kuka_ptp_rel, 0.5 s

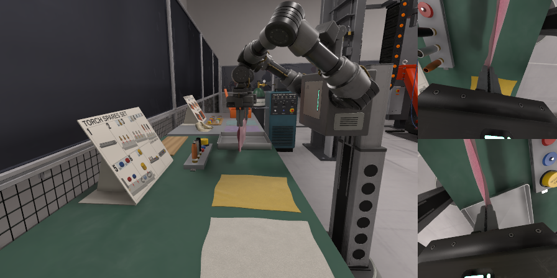R joints 125 7 -107 107 -67 30 -66, 450 -43 186, 0 0 -100, 98 -22 0, 2. L joints 129 18 -118 109 -65 30 75, 490 149 186, 0 0 -100, -98 21 0, 2. Torso joints 677. Base. Camera 557 1140 349, 7 -97 -23, -100 -7 -3

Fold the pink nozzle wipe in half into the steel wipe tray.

R: PTP_REL {A1 0.05, A2 -0.17, A3 0.11, A4 0.07, A5 -0.03, A6 0.00, A7 0.23}
R: GRIP(0.0)
L: PTP_REL {A1 0.02, A2 0.17, A3 0.05, A4 0.24, A5 0.04, A6 -0.12, A7 0.10}
L: GRIP(0.0)
SET_base({forward 12.0, left -1.6, turn_left -15.25})
